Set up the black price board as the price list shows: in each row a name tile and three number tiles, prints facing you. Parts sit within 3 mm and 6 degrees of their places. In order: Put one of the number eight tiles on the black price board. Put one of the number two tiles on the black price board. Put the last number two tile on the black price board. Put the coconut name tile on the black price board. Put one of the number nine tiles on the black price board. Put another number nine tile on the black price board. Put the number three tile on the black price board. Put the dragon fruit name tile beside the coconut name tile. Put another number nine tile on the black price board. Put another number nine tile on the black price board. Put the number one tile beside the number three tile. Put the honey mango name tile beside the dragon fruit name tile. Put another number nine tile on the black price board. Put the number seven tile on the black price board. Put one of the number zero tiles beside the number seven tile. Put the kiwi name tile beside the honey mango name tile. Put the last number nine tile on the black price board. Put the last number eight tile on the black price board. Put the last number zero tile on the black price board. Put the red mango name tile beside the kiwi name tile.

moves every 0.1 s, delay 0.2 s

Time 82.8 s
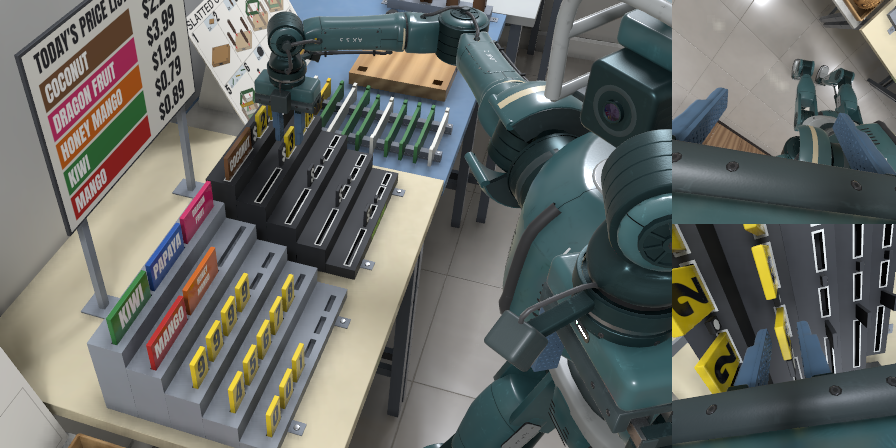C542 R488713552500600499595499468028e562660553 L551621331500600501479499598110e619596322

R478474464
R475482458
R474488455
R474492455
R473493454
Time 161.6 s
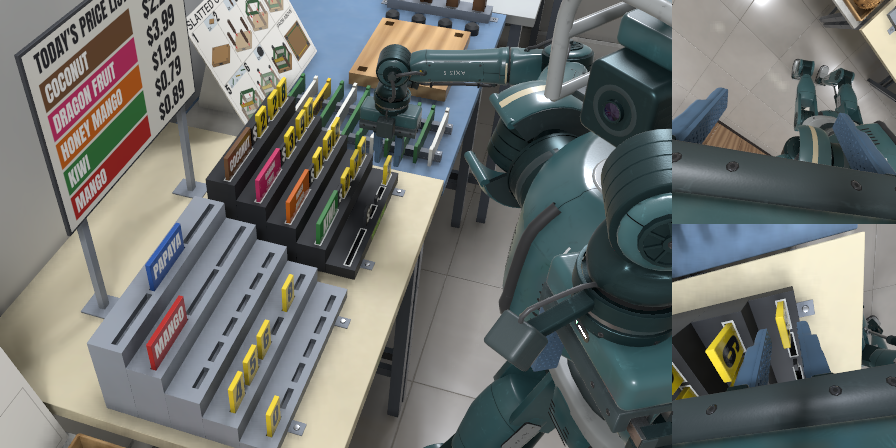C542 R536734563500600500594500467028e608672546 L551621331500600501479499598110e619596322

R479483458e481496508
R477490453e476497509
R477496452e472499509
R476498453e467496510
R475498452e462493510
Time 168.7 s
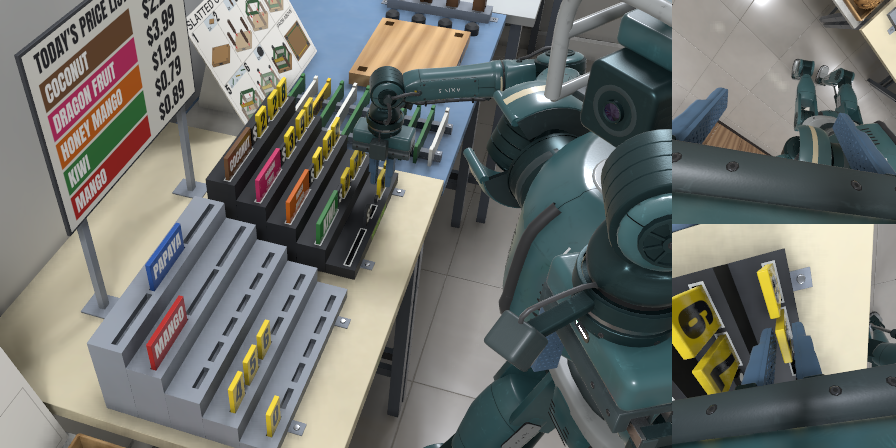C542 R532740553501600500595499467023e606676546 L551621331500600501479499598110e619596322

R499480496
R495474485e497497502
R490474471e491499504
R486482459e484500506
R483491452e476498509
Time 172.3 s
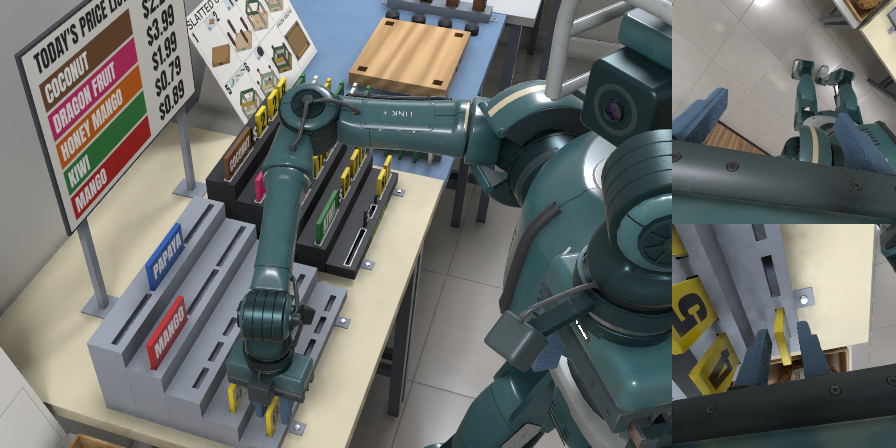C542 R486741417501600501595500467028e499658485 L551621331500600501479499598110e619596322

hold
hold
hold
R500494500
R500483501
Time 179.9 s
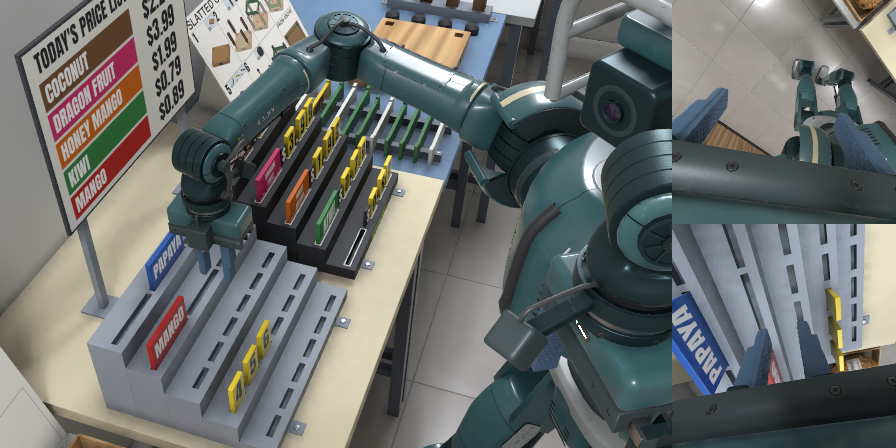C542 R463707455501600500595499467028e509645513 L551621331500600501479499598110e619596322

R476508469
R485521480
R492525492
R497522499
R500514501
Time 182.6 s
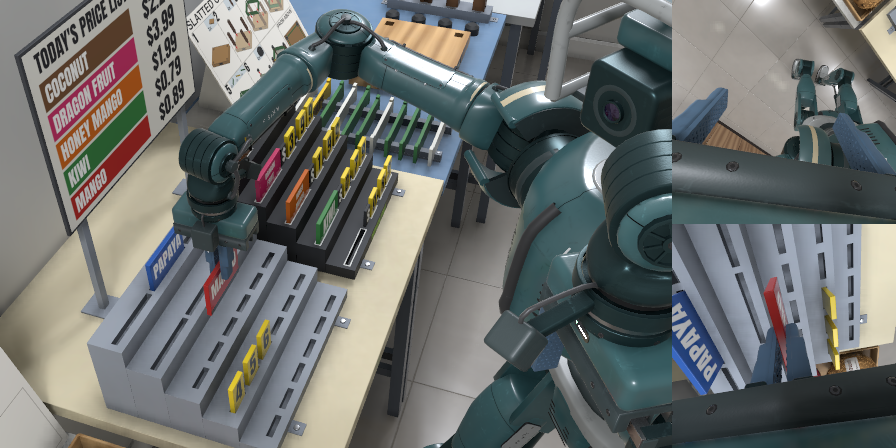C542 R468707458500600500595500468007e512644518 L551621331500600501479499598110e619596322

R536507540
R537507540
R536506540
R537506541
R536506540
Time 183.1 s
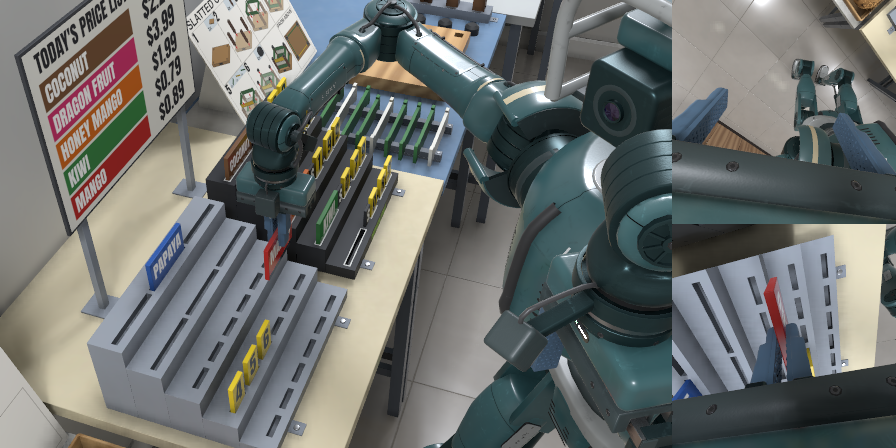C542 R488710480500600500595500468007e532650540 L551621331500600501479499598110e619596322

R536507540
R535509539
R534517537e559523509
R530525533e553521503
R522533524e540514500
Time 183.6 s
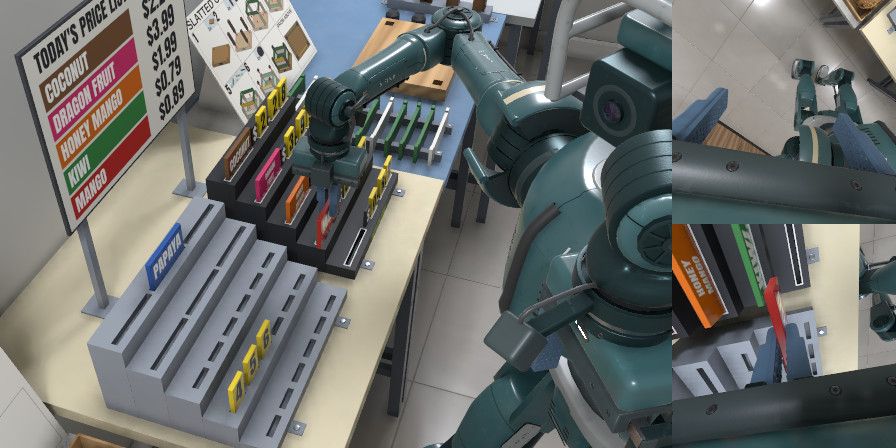C542 R508714502500600500595500467007e563661553 L551621331500600501479499598110e619596322

R514537516
R507532508
R502524502
R500513500
hold
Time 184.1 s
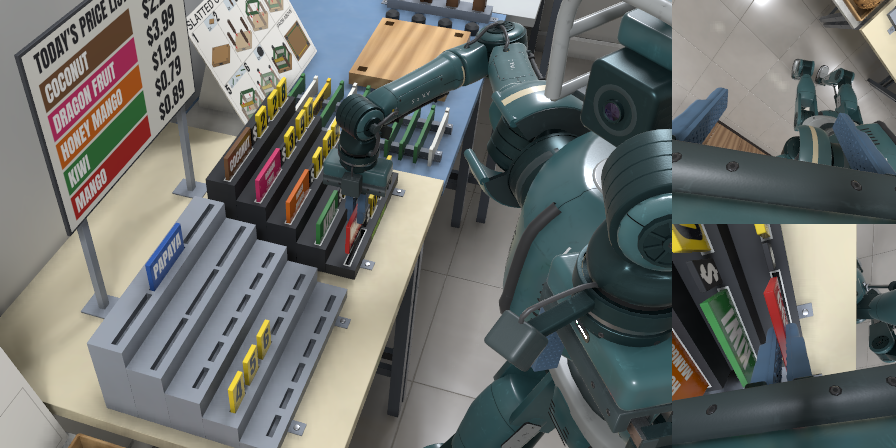C542 R519731514501600500595500467007e581667553 L551621331500600501479499598110e619596322

hold
hold
R500502500
R500504500
R501508500
R501511500
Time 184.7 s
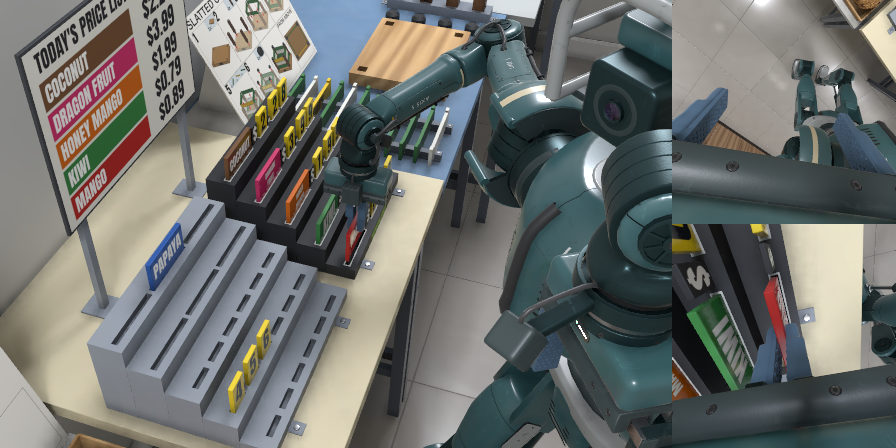C542 R519735514500600501595500467007e580666554 L551621331500600501479499598110e619596322

R500512500
R500511500
R500506500
R500502500
hold
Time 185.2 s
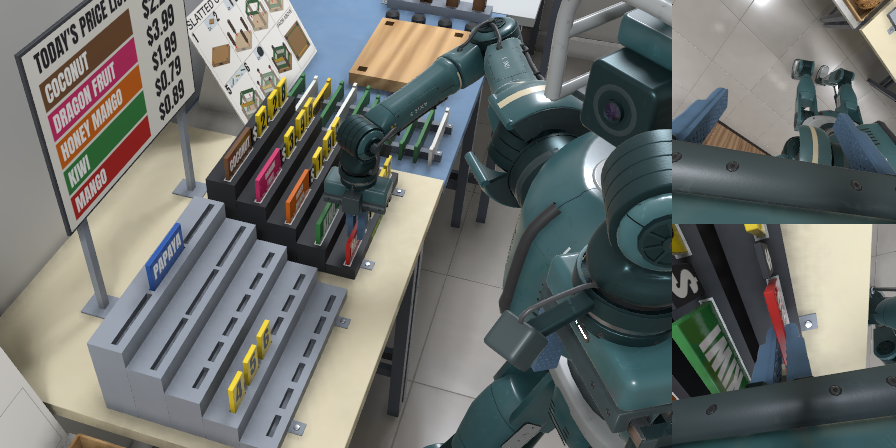C542 R519740514500600501595500467007e578666554 L551621331500600501479499598110e619596322

hold
R500500500500500500533
hold
hold
hold
hold
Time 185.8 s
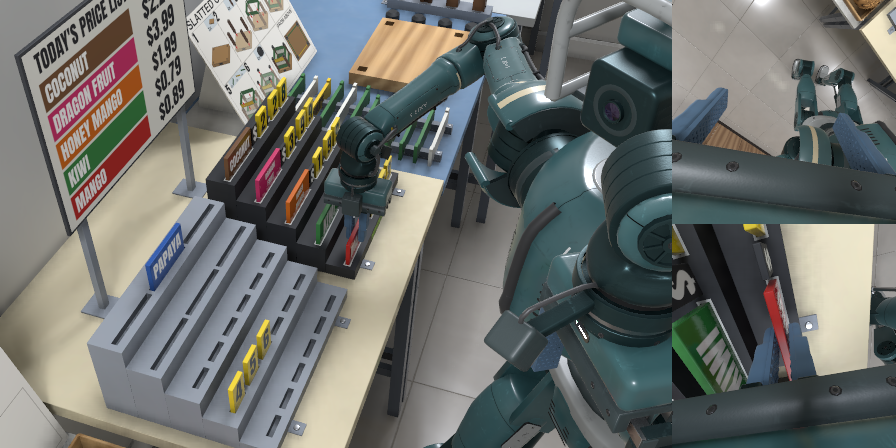C542 R519741514500600501595500467016e578665554 L551621331500600501479499598110e619596322

hold
hold
hold
R500494500
R500484500
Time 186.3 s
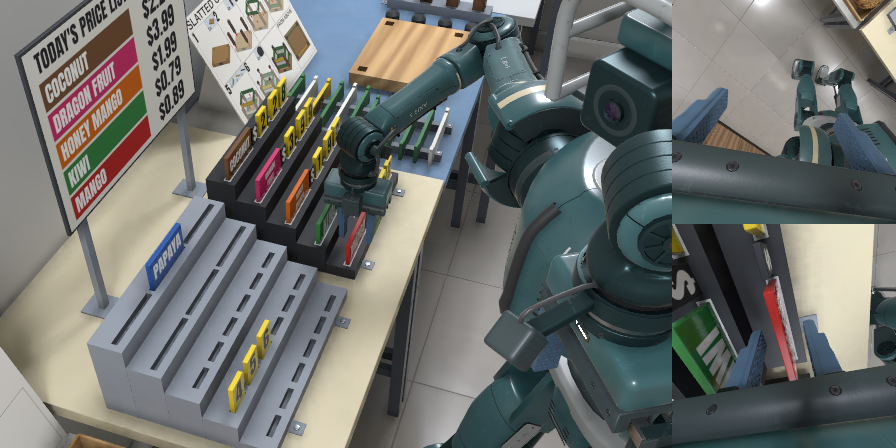C542 R519741514500600501595500467040e578665554 L551621331500600501479499598110e619596322

R500472500
R500461500
R502455499e507505499
R504452499e505507499
R508451498e503506499
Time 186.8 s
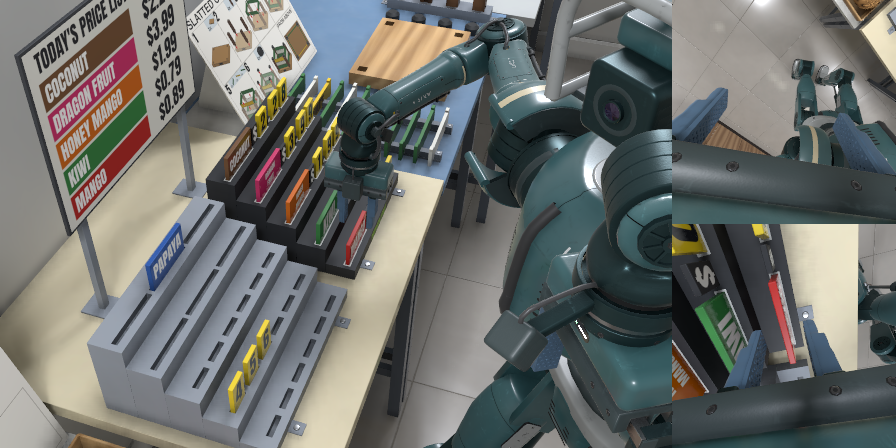C542 R519729514500600501595500467040e581666554 L551621331500600501479499598110e619596322

R512451496
R518454494e502496500
R525457492e506490500
R528464491e511486500
R525475492e511488499
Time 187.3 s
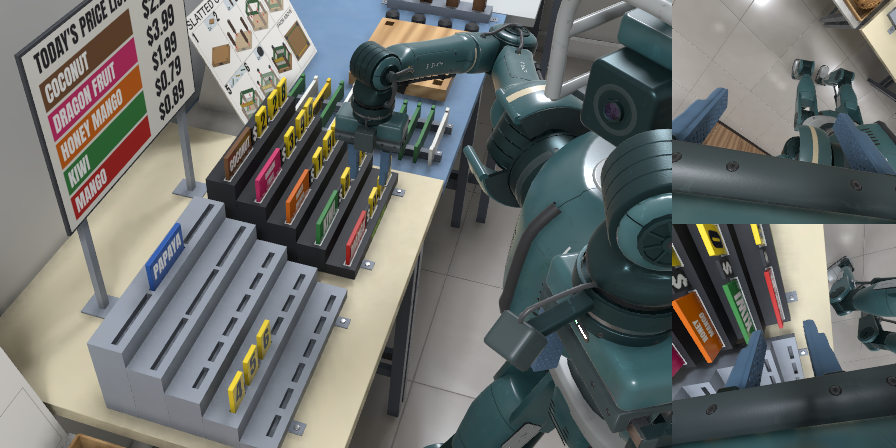C542 R524703512500600500595500468040e584668553 L551621331500600501479499598110e619596322

R517485494e508490499
R508493497
hold
hold
hold
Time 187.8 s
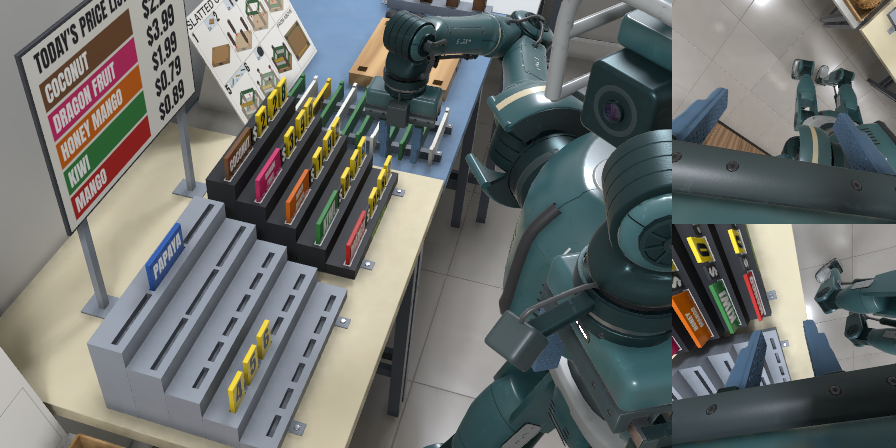C542 R535691508500600501595500468040e589663553 L551621331500600501479499598110e619596322

R500500500500500499500
hold
hold
hold
hold
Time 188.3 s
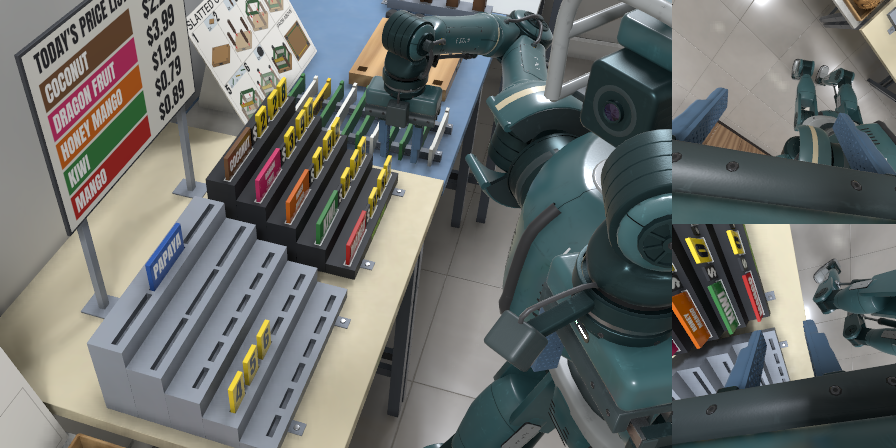C542 R535691508501600501595499468040e588662553 L551621331500600501479499598110e619596322

hold
hold
hold
hold
hold
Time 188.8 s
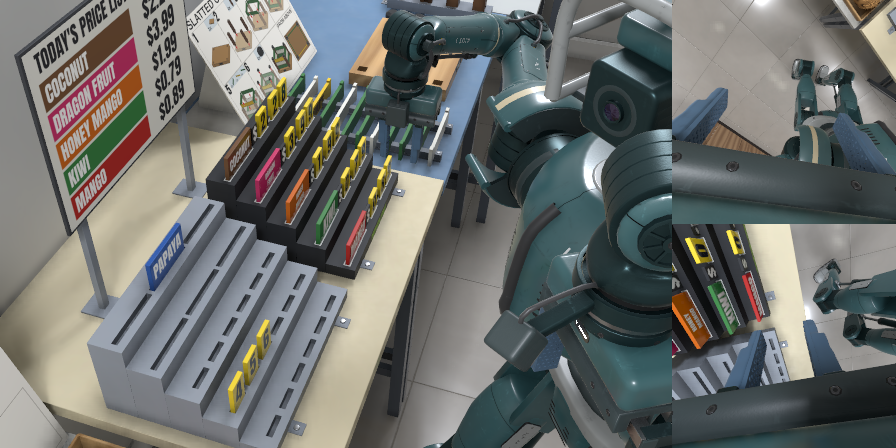C542 R535691508501600501595499468040e588662553 L551621331500600501479499598110e619596322

hold
hold
hold
hold
hold
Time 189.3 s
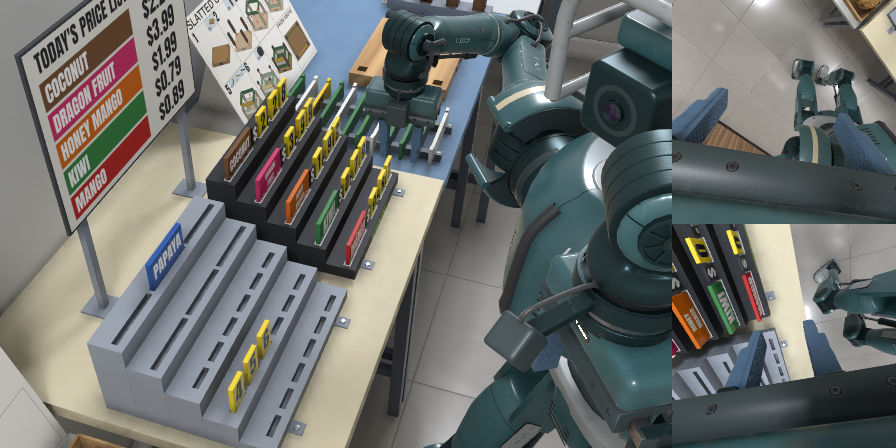C542 R535691508501600501595499468040e588662553 L551621331500600501479499598110e619596322

done
